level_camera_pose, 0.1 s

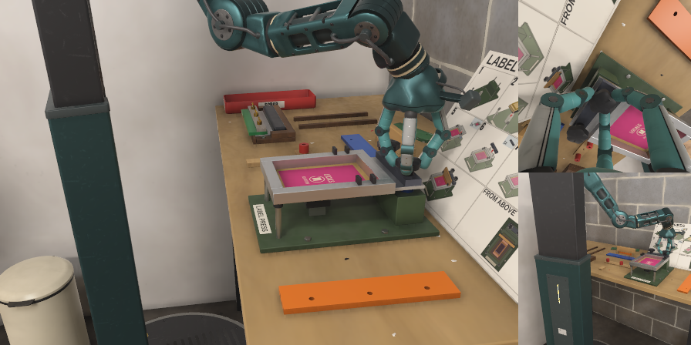R 235 295 720, 0 100 0, -99 0 -17, 32, tips 0 -27 152, 18 10 151, -22 13 152. Base. Camera 412, -1 39 92, 100 4 0
R559574430500600500401500483032t500500500i500500500m500500500 B500500500

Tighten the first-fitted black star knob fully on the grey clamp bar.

R559573430500600500401500486030t500499500i501500501
